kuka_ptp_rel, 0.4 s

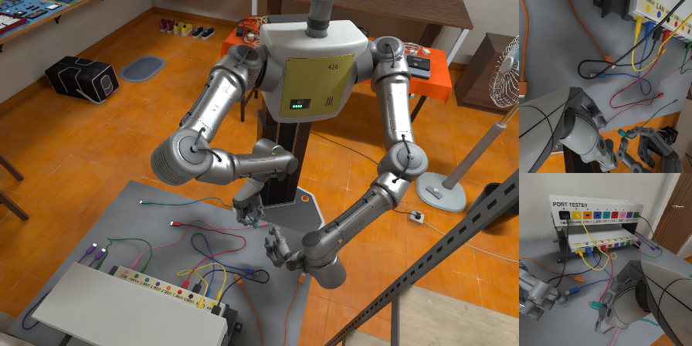R joints 82 49 -113 141 -138 101 21, 403 -252 106, 40 18 -90, 27 -96 -7, 0, tips 18 40 123, 19 62 124, 7 48 67, -11 46 60. L joints 76 4 -80 55 131 -78 62, 466 -216 120, -95 -29 -6, -14 26 96, 12, tips 16 -31 122, 18 -71 124, 6 -47 80, -11 -43 72. Torso joints 771. Base. Camera 879 -369 923, -63 17 -76, 21 98 4

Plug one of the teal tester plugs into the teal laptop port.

R: PTP_REL {A1 0.04, A2 0.05, A3 0.00, A4 -0.06, A5 0.03, A6 -0.10, A7 -0.08}
R: SET_middle({middle_x 0.0, middle_y 0.0, middle_z 1.1})
L: PTP_REL {A1 -1.70, A2 -1.35, A3 0.22, A4 -1.41, A5 0.71, A6 0.15, A7 1.58}
L: GRIP(11.4)
